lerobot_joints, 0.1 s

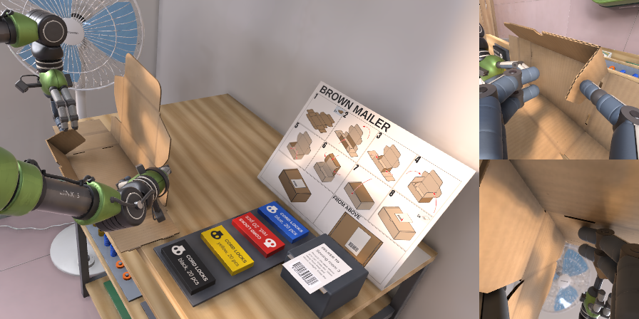R joints -5 8 44 -43 35 -93, 560 -27 814, 35 78 -52, -92 19 -34, 45, tips 0 -31 145, 12 30 146, -12 30 147. L joints 8 4 83 5 -89 -103, 465 170 873, -7 -71 -70, 5 70 -71, 47, tips 0 33 146, 12 -31 146, -12 -31 146. Torso joints 768. Base. Camera 146 -711 1433, 61 57 -56, 74 -65 15
{"right_j1.pos": -5.5, "right_j2.pos": 8.3, "right_j3.pos": 43.7, "right_j4.pos": -43.4, "right_j5.pos": 34.7, "right_j6.pos": -93.3, "right_grip.pos": 35, "right_thumb_x.pos": 0.0, "right_thumb_y.pos": -31.5, "right_thumb_z.pos": 145.5, "right_index_x.pos": 11.5, "right_index_y.pos": 30.0, "right_index_z.pos": 146.1, "right_middle_x.pos": -11.5, "right_middle_y.pos": 30.4, "right_middle_z.pos": 146.9, "left_j1.pos": 8.2, "left_j2.pos": 3.9, "left_j3.pos": 82.6, "left_j4.pos": 5.1, "left_j5.pos": -88.6, "left_j6.pos": -103.1, "left_grip.pos": 37, "left_thumb_x.pos": 0.0, "left_thumb_y.pos": 33.2, "left_thumb_z.pos": 145.7, "left_index_x.pos": 11.5, "left_index_y.pos": -30.8, "left_index_z.pos": 146.4, "left_middle_x.pos": -11.5, "left_middle_y.pos": -30.7, "left_middle_z.pos": 146.4, "t1.pos": 768.0, "forward.pos": 0.0, "left.pos": 0.0, "turn_left.pos": 0.0}

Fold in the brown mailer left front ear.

{"right_j1.pos": -5.7, "right_j2.pos": 9.2, "right_j3.pos": 41.1, "right_j4.pos": -40.7, "right_j5.pos": 36.1, "right_j6.pos": -97.2, "right_grip.pos": 37, "right_thumb_x.pos": 0.0, "right_thumb_y.pos": -28.3, "right_thumb_z.pos": 144.7, "right_index_x.pos": 11.5, "right_index_y.pos": 40.4, "right_index_z.pos": 149.0, "right_middle_x.pos": -11.5, "right_middle_y.pos": 30.6, "right_middle_z.pos": 146.8, "left_j1.pos": 2.3, "left_j2.pos": 6.6, "left_j3.pos": 77.4, "left_j4.pos": 3.9, "left_j5.pos": -90.8, "left_j6.pos": -105.0, "left_grip.pos": 36, "left_thumb_x.pos": 0.0, "left_thumb_y.pos": 30.6, "left_thumb_z.pos": 145.2, "left_index_x.pos": 11.5, "left_index_y.pos": -30.9, "left_index_z.pos": 146.5, "left_middle_x.pos": -11.5, "left_middle_y.pos": -30.8, "left_middle_z.pos": 146.4, "t1.pos": 767.2, "forward.pos": 0.0, "left.pos": 0.0, "turn_left.pos": 0.0}
